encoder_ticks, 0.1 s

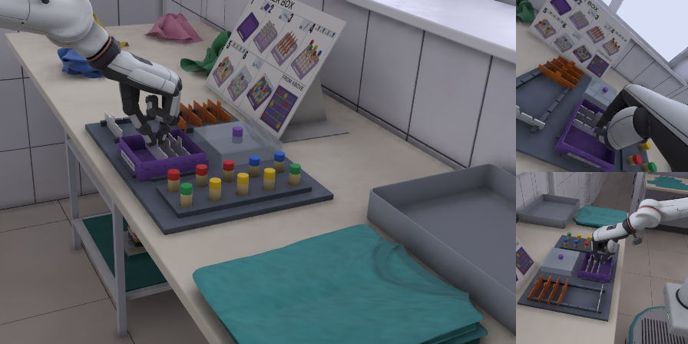R joints -12 -16 120 -31 42 18, 562 75 931, 9 -2 -100, 99 -9 9, 0, tips 21 57 176, 23 75 178, 9 64 89, -14 61 80, -31 59 72. Torso joints 302. Base. Camera 138 -1096 1460, 44 79 -43, 88 -47 5
1917,1871,3413,1698,2525,2250,0,21,57,176,23,75,178,9,64,89,-14,61,80,-31,59,72,302,0,0,2048

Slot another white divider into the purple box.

1916,1871,3424,1693,2511,2266,0,21,56,176,23,76,178,9,64,89,-14,62,79,-30,59,73,302,0,0,2048
